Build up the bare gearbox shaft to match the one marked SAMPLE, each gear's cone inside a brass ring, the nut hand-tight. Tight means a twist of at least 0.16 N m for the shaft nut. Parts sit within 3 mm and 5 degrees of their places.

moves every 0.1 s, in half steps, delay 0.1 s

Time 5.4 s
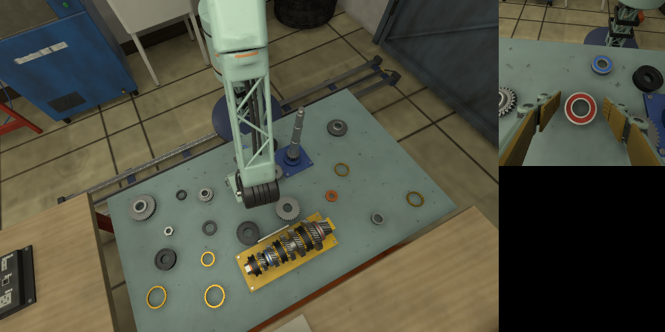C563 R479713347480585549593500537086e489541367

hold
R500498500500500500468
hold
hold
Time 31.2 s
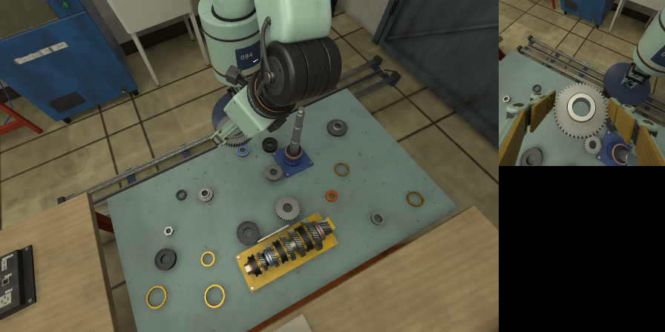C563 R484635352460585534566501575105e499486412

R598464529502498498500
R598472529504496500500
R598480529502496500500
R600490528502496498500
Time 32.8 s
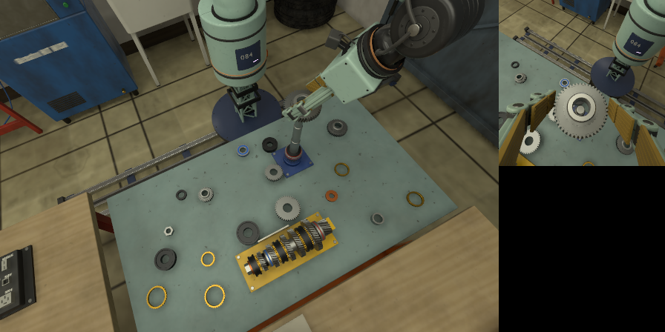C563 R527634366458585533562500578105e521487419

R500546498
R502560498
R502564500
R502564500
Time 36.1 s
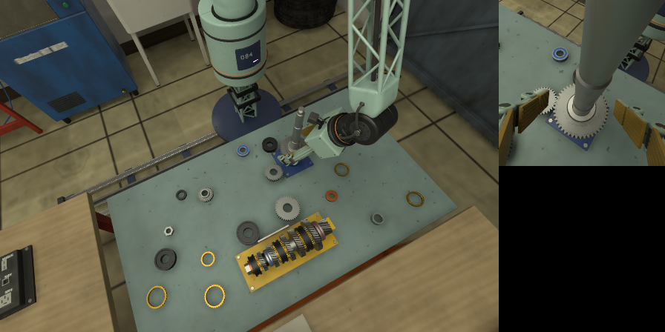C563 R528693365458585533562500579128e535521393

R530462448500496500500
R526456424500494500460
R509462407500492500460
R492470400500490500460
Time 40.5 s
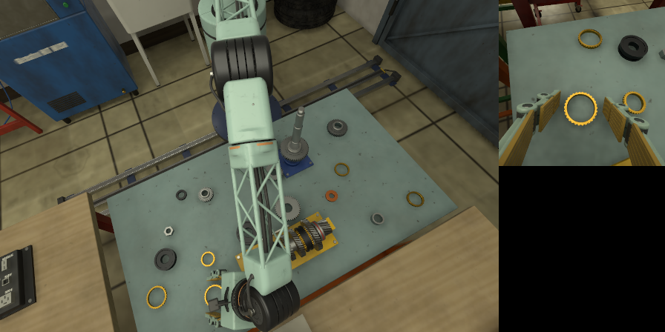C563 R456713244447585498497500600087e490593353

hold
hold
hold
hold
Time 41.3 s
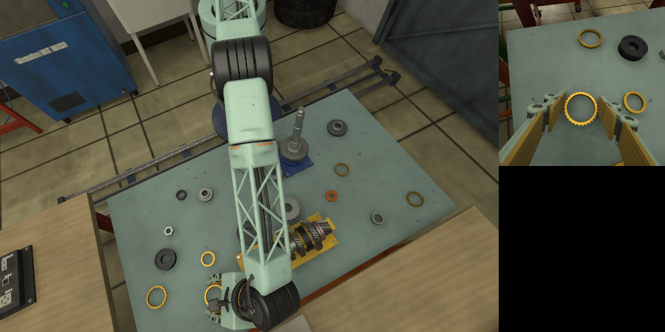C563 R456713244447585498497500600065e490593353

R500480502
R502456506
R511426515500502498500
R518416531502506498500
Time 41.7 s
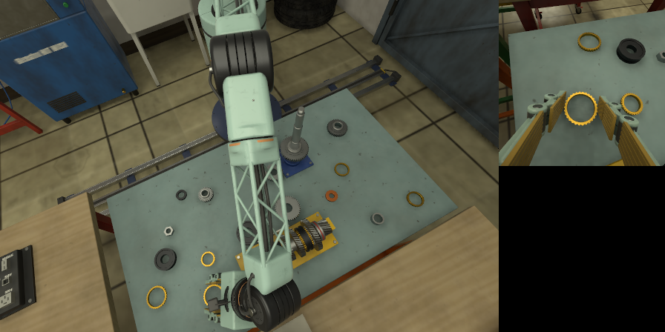C563 R457707245447585497496501600065e491583354

R528414548502510500500
R537422561504512500500
R543434569504514500500
R546442575506516500500
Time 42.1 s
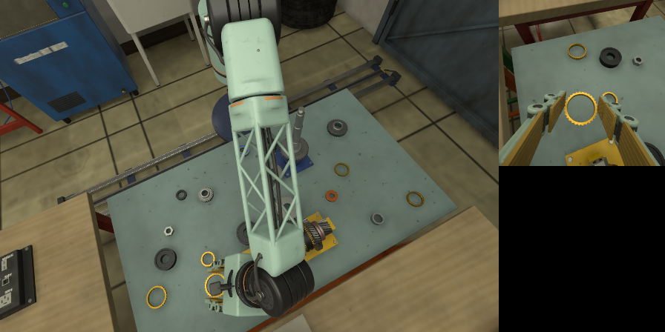C563 R465688258447585499503503600065e495559361

R546446579506518500500
R548448579506518500500
R548448579506516500500
R548448579506516498500
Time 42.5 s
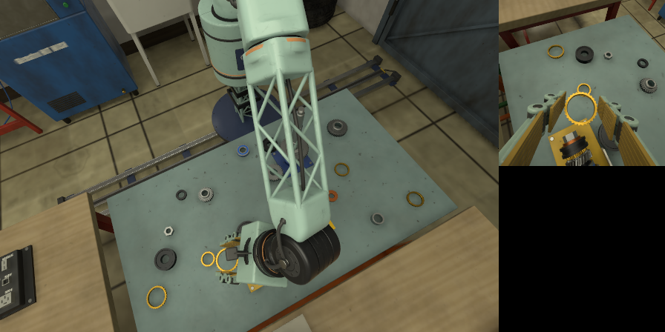C563 R473678273447585504512503599065e501542369

R548446579506516498500
R546444577506516500500
R546444575506518500500
R546442575506518500500
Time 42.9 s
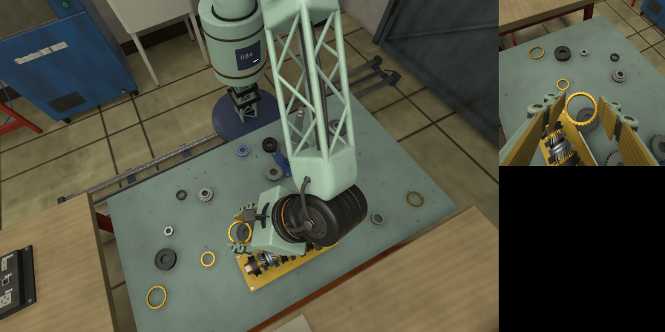C563 R484665292448585510523502597065e506526378

R546440575506516500500
R546440575506516500500
R546440575504516500500
R546440575504516500500
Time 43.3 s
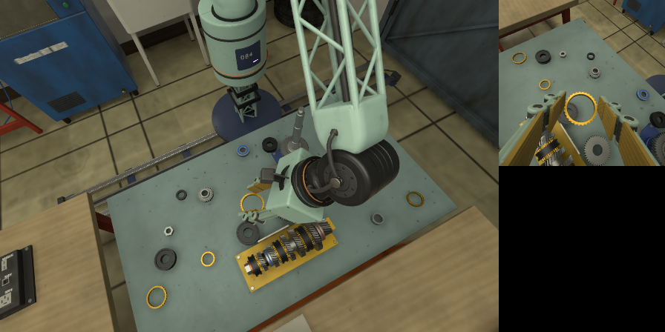C563 R493653307449585515532502595065e510513389

R546440575506514500500
R546442575506516498500
R548446575506516498500
R550450578506516500500
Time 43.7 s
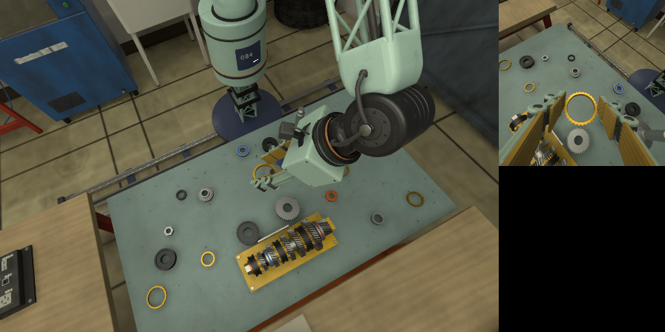C563 R504639325452585520541502591065e512501400

R550456582504516500500
R551462584504516500500
R551468586506518500500
R553478586506518500500
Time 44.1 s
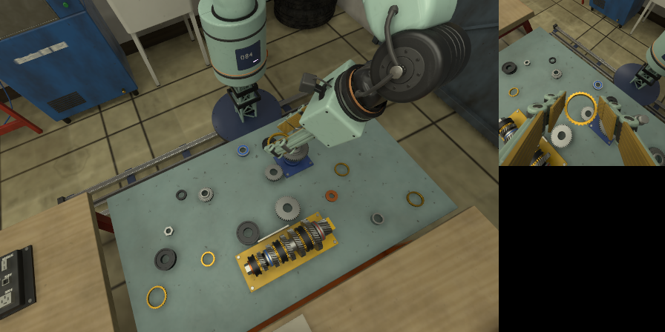C563 R514631344454585525551502586065e516491412

R553486586506516500500
R550494582504514498500
R541504569504514498500
R532510552504512498500
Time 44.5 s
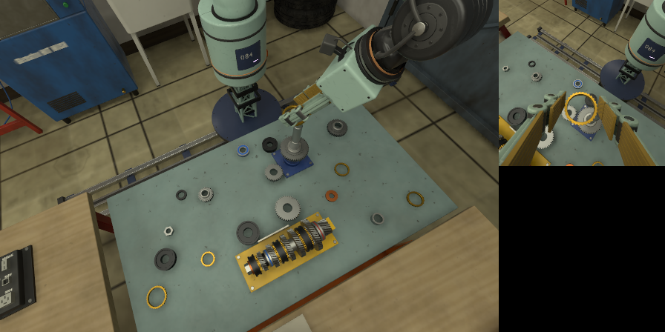C563 R524629361456585529559502581065e519486420

R520516531
R511518517504504498500
hold
R502504500
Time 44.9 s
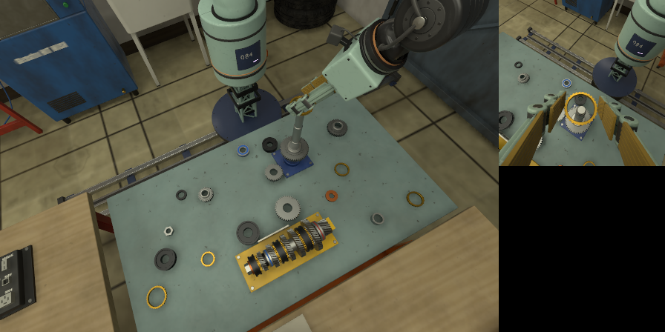C563 R527632366458585532561500579065e521486420

hold
hold
R500516500
R500534500
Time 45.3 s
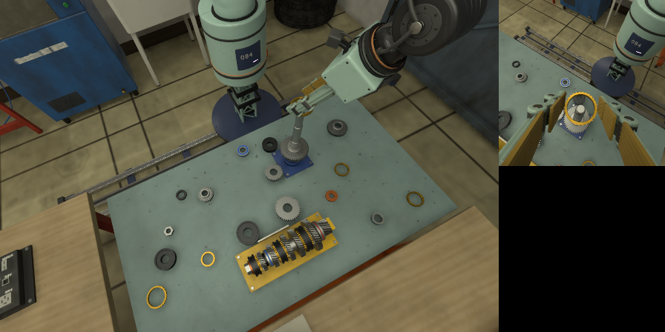C563 R527633366458585532562500579065e521487420

R500554500
R500564500
R500568500
R502568500
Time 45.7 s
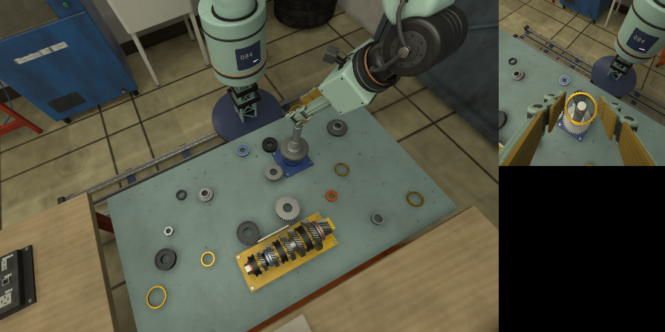C563 R527645366458584533562500579065e524494413

R502568500
R500568500
R500568500
R500568500
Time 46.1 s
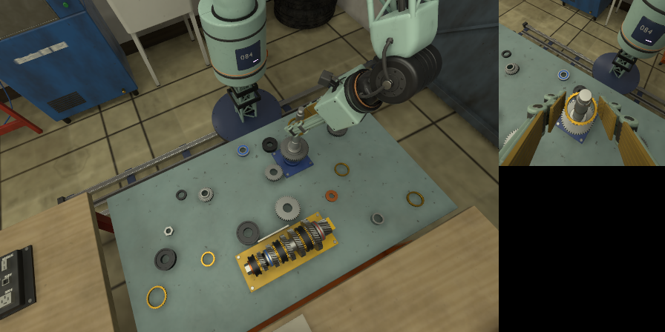C563 R527661366458584533562500579065e528502406

R500568500
R500568500
R500568500
R500564500
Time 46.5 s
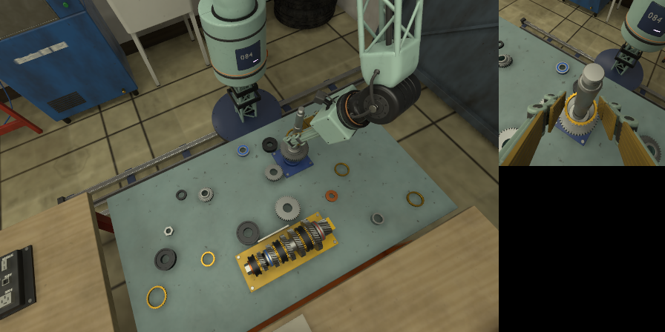C563 R527676366458584533562500579065e531511399

R500552500
R502538500
R500528500
R500520500
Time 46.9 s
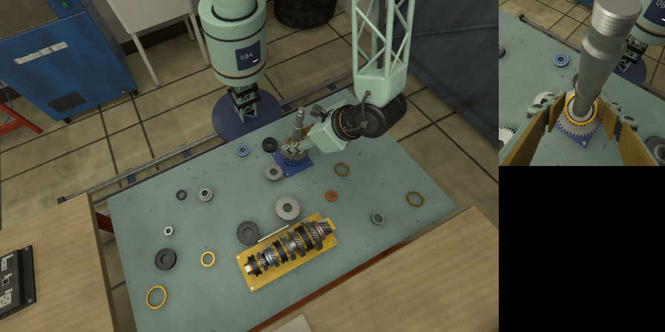C563 R527688366458585533561500579065e533517395

hold
hold
R500502500500500500523
hold
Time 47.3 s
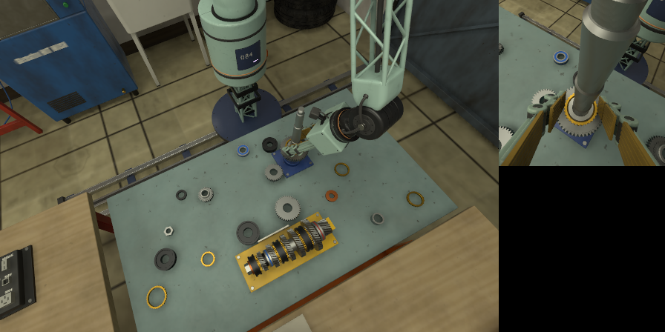C563 R527688366458585533561500579065e534517395

hold
hold
hold
hold
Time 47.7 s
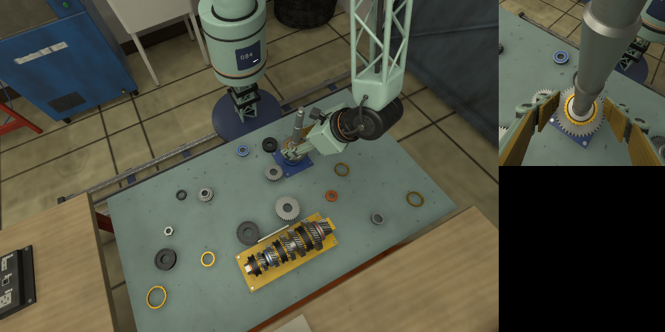C563 R527689366458585533561500579089e534517395

R500500496
R502494478500502500500
R505490456500504500500
R498490428500508500500
R487492409500512500513
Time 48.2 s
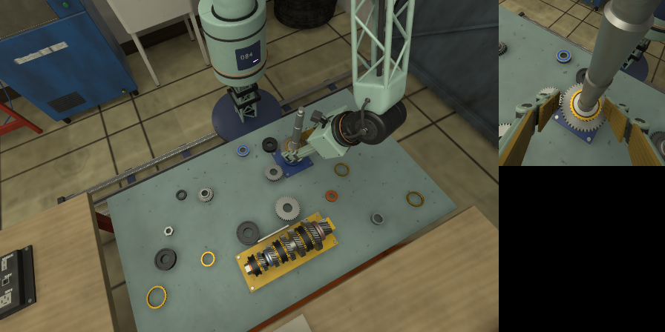C563 R528687356459585534564500577089e532520392

R466498402500514500500
R449498384496514498500
R433506407498514500500
R428510419496510500500
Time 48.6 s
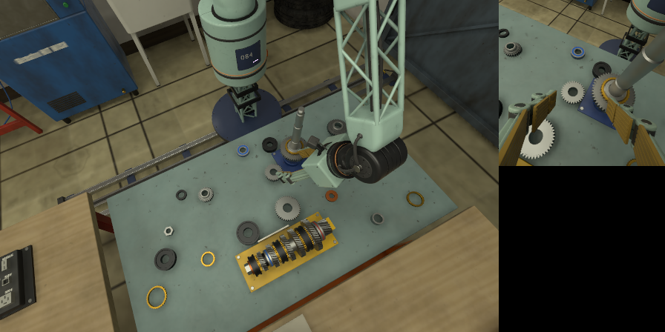C563 R520686338463584539572499570102e521531380

R426512422496508500500
R426514421496510500500
R430518419496510502500
R430520419498510502500
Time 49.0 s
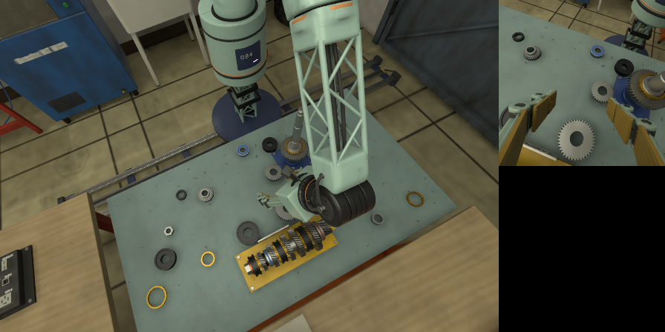C563 R504689320467585542577499563102e508542370

R433524417498510502500
R433528417496510502500
R438530423496510502500
R445534432496508502500
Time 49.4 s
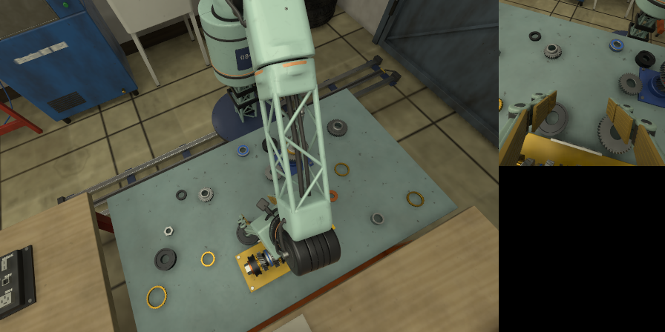C563 R489694300471584545583499555102e497560361

R460538453498504502500
R478534476498502502500
R491520491
R498508498
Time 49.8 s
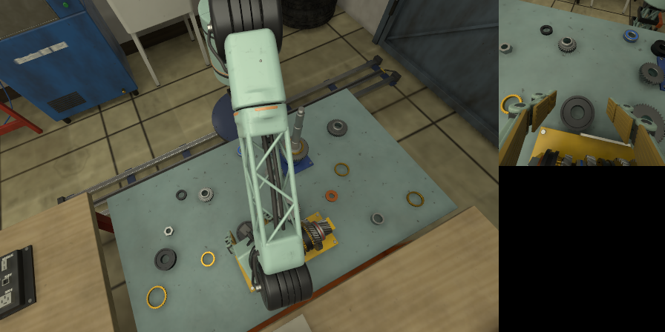C563 R483701293473584547585499552102e493572357

hold
hold
R500520500
R500540498
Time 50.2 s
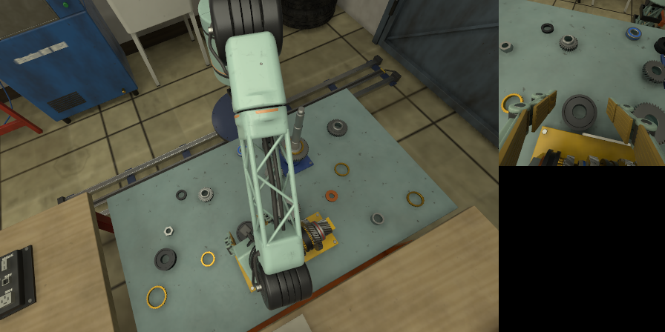C563 R483701293472585545585500553102e494572357

R500550500
R500544502
R500534500
R500524498
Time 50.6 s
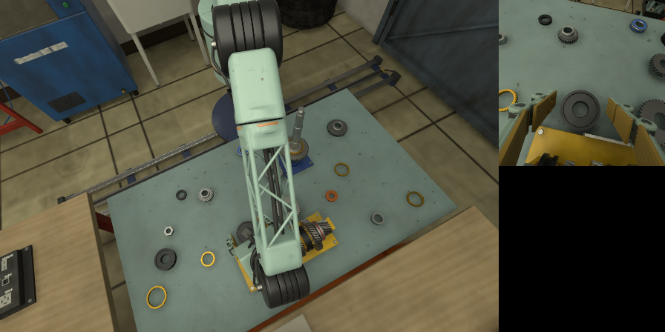C563 R483712293472584546585500553102e494580355

R500512500
hold
hold
R500498498498500500468
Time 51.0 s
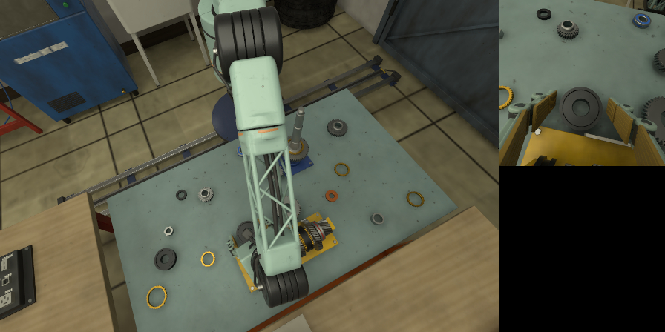C563 R483713294472584545585500553102e494580355

hold
R500500500
hold
hold
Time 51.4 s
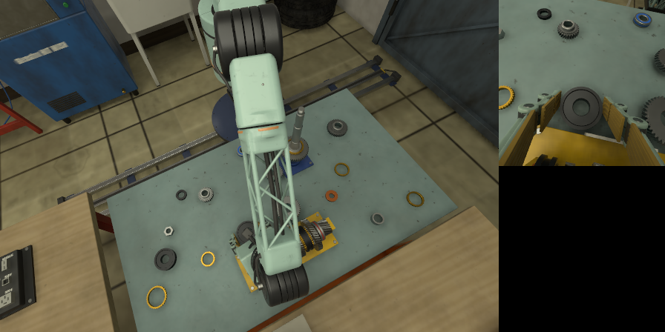C563 R483713293472585545585500553081e494580355

hold
hold
hold
R498480504
R497456508
